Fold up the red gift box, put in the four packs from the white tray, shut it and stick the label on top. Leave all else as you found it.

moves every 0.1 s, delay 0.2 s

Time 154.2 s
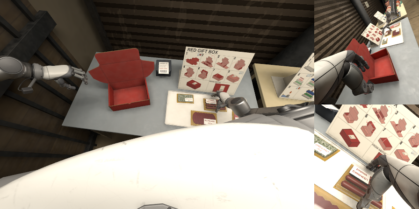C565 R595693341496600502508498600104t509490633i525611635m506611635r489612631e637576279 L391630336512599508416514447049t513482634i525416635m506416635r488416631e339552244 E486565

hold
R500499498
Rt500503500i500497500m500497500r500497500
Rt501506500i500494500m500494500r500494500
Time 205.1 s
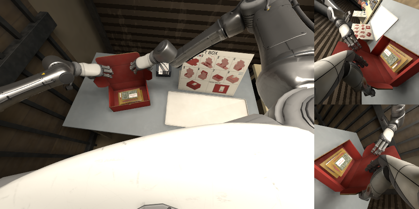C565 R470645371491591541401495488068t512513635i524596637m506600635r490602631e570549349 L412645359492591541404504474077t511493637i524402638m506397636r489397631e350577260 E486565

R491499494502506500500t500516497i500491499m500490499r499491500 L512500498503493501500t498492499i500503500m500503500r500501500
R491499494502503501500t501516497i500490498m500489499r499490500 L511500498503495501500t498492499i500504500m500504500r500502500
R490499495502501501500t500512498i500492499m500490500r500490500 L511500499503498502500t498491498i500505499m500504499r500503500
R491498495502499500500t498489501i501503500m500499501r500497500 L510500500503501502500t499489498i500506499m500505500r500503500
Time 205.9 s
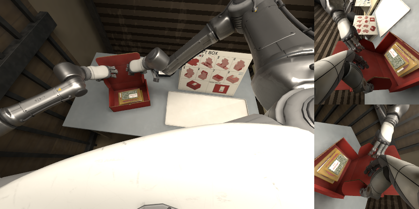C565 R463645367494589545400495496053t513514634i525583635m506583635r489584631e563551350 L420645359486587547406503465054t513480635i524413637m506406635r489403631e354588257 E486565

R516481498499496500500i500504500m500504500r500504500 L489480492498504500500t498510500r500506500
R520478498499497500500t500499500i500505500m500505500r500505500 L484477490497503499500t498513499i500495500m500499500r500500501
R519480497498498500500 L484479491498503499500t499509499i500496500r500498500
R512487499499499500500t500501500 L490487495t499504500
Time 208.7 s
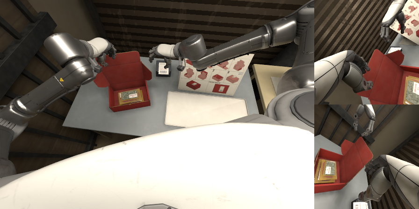C565 R495626369479596521415472545068t512508634i525593635m506593635r488594631e606550332 L436606357489596525463519409028t515470633i525427635m506425635r489423631e367596272 E486565

R500499499 L502498515498481494500i500496501
R500500499500500500500 L501500517498482494500
R500499499 L500500517498482494500
L500501516498482494500
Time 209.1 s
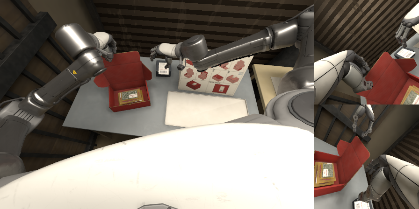C565 R496626370478596520417471548068t512508634i525593635m506593635r488594631e607551331 L438606364492598519491518402033t515474634i525424636m506425635r489423631e376599280 E486565

L500503515498483494500t500498500i500502500m500501500r500501500
L500510511498487496500t500496500r500503500
L500517507499492498500t501490498i500505499m500502499r500505500
L499524503t500498500i500503500m500502500r500502500
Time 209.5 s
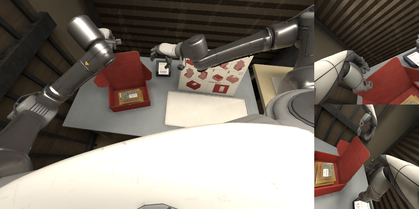C565 R496626369478596520418471548068t512508634i525593635m506593635r488594631e607551330 L438608370497599514516514402031t515472634i525426636m506425635r489424631e384602285 E486565

L499526500t500498500i500502500m500501500r500502500
L498518499501500500500t500491498i499506499m500503500
Lt500501500i500501500m500502500
Lt500498500i500503500m500501500
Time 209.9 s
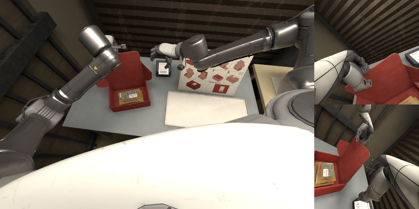C565 R496626369478596520417471548068t512508634i525593635m506593635r488594631e607551331 L438617372497599513519514403021t516466633i524430635m506428635r489428631e386606283 E486565

L500499498t499504502i501499501r500501500
Lt500499501i500503500m500504500r500504500
Lt500497501i500505500
Lt501495500m500504501r500504500
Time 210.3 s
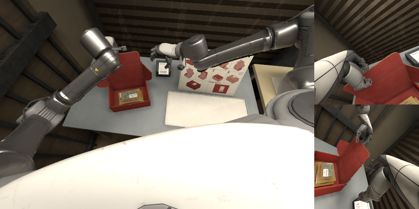C565 R496626370478596520417471548068t512508634i525593635m506593635r488594631e607551331 L438618372497599514519514403020t516466634i525432636m506430635r489430631e386606282 E486565

Lt501495500i500505500m500504501r500504500
Lt501495500i500505500m500505500r500504500
Lt501496500i500506500m500506500r500504500
Lt501495500i500506500m500506500r500504500
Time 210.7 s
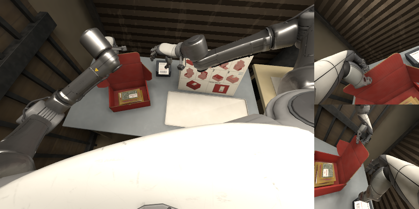C565 R496626369478596520417471548068t512508634i525593635m506593635r488594631e607551331 L438618372497599514519514403007t517460635i525438636m506436636r489435631e386606282 E486565

Lt501495500i500506500m500505500r500504500
Lt500500499i500501499m500506499r500504500
Lt501491496i498507497m500502498r500507500
Lt502480492i497511495m500504497r500507500
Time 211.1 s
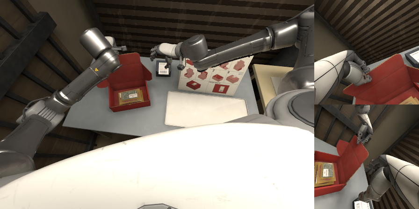C565 R496626370478596520417471548068t512508634i525593635m506593635r488594631e607551331 L438617372497599514519514403000t517458635i525442637m506442636r489440631e386606282 E486565

Lt503473489i497514494m500505497r500506499
Lt503474489r500505498
Lt503475489i498514494r500506497
Lt503475489
Lt503475489
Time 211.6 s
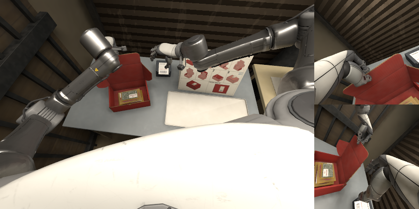C565 R496626369478596520417471548068t512508634i525593635m506593635r488594631e607551331 L438618372497599514519514403000t517457634i526443636m507442635r489443632e386606282 E486565

Lt503475489
Lt503475489
R498499498 L499498498t503475489
L498498498t503475489
R498500499 Lt503475489
Lt503475489
R499499498 Lt503475489
Lt503475489
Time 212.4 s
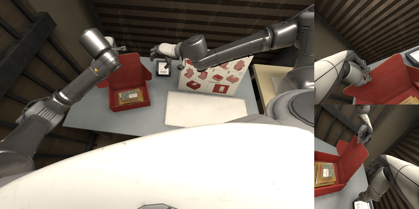C565 R495626370478596520417471548068t512508634i525593635m506593635r488594631e606551331 L437618371497599514519514403000t517457634i526443636m507443635r489443632e386606282 E486565

L500499495504499501500t503475489m499504498e497501496
L500501490511499502500t503475489
L500503488517499503500t503475489r500506497
L500505491519499503500t503475489
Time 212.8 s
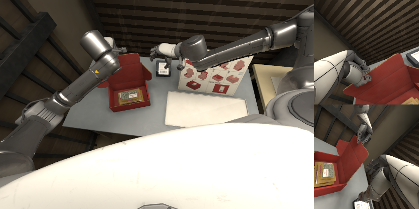C565 R495626369478596520418471548068t512508634i525593635m506593635r488594631e606551330 L437618370495598521519521404000t517457634i526443636m506442635r489443632e384608279 E486565

L499509496519499504500t503476489
L499513500519500504500t502476490
L498518501519500504500t502477490r500508496e499515475
L498523503518500503500t502477490m500507497r500506498e501515475
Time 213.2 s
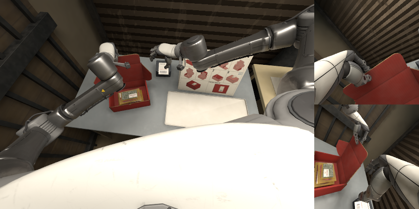C565 R495626370478595520418471548068t512508634i525593635m506593635r488594631e606551332 L437619370490588547518548414000t518455634i526442636m506441635r489441632e384615270 E486565

L498528505518500503500t502477490e504517476
L497531506518500503500t502478490m500508496r500506497e507517478
L497530507518500504500t502478490r500506497e508514483
L497528507518500504500t502477490r500505498e509510490
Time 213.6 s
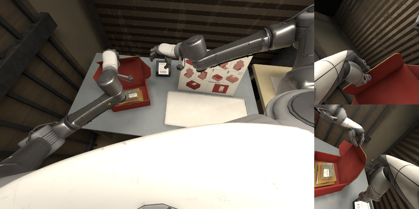C565 R495626370478596520417471548068t512508634i525593635m506593635r488594631e606551332 L437625373486570569514571431000t518455633i526442636m506441635r489441632e384621260 E486565

L497528507518500504500t503476489r500503499e509506497
L497528508519500503500t503476489m500506497e510503506
L497528510518500503500t503475489e511500513
L496528511516500503500t503476489
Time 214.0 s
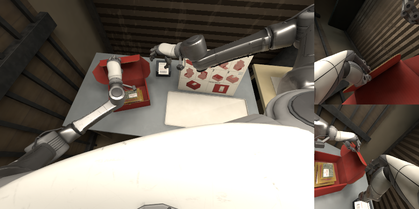C565 R495626370478595520417471548068t512508634i525593635m506593635r488594631e606551332 L436634377482548586510588453000t518456634i526442636m507441635r489442632e388624258 E486565

L497522509512500503500t503476489
Lt503475489m499507497
L499503498498500500500t501487495i498508497m499504499r500501499
L500496494495500499500t500501500i500501500m501500500r500500501
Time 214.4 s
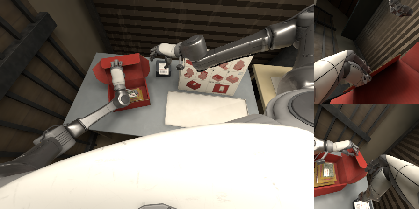C565 R495626370478596520417471548068t512508634i525593635m506593635r488594631e606551331 L435641380480530593506596471000t517456634i526441636m507441635r489442632e392624263 E486565

L501492489492500498500i500499500m501499500r500499500
L502487486490500498500
L502484485490500498500t500499500i500499500m500499500r500499499
L502484485490500498500t500500499i500499500m500498500r500498500
